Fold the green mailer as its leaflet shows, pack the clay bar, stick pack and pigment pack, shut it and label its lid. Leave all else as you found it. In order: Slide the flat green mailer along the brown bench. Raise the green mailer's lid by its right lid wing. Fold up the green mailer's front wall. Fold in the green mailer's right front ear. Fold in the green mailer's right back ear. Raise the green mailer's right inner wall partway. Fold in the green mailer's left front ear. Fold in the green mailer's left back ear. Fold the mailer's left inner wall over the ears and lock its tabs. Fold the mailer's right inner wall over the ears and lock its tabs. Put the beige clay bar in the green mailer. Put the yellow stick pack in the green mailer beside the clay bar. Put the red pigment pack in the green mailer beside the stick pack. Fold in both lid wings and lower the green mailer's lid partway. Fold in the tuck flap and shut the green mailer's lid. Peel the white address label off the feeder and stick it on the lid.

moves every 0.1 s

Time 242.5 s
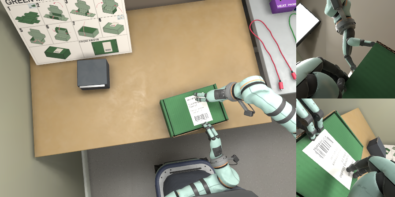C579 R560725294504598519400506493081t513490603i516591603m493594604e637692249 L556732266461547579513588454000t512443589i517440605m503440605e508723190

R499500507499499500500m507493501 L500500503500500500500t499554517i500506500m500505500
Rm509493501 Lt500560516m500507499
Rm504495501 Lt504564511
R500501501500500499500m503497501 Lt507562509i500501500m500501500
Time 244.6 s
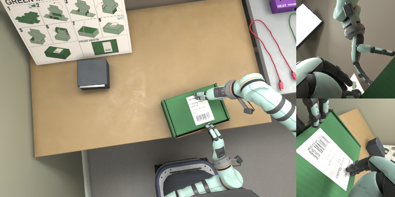C579 R559725297503598519400505492081t513489603i518589604m504592605e637692250 L556723265461547579514588455015t521472605i518445606m503444605e508723190

L503498480t500544498
R501501500m499499500 L500503481t495518498
L496509485t491480501e495501492
Rm499497500 L492518490t492471501
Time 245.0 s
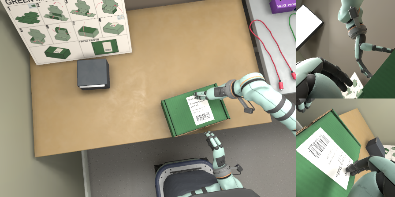C579 R559725297503598518400505492081t513489603i518589604m504593605e637692250 L556727258461547579513588454039t516496606i518445606m503444605e506724185

Rm499496501 L491521497t495476500
L493516503
Rm499496501 L494511506t500494499
Rm499496501 L495510507
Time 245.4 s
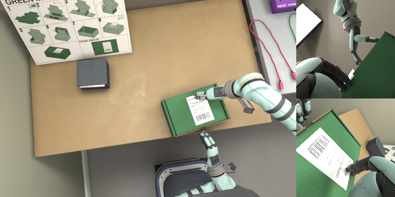C579 R559725297504598518400505492081t513489603i518589604m503592605e637692250 L553734259461547579513588454021t513478605i518445606m503444605e505725184

Rm499495501 L496507506
Rm500495501 L498503503
L499500500
hold
hold
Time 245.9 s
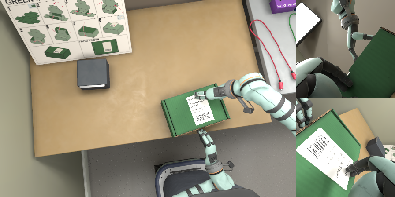C579 R559725297504598518400505492081t513489603i518589604m503591605e637692250 L552736261461547579513588454020t513477604i518445606m503444605e504725185

R502501498500497498500m501495501 L498499505
R504501497499495497500 L496499511
R504502492499496498500 L495500513i500498500
R504502486i501499500m504495502 L494501515i501494501
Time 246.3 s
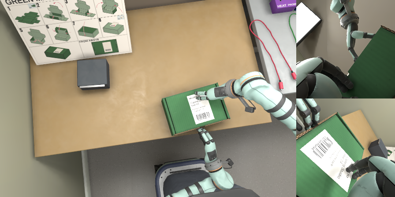C579 R560725297505598519401507488081t513489603i517590604m495590605e637691250 L551735263461547579513588454015t513477604i517451604m503448603e504724186

R504502482499499499500i502497501m509495502 L494502517i501491502m500496502
R505502484i501496501m507496501 L495500516499500500500i501491502m500496502
R504502486i500500501m506497501 L496499509i501491502
R504502486499500498500m506498500 L498499503
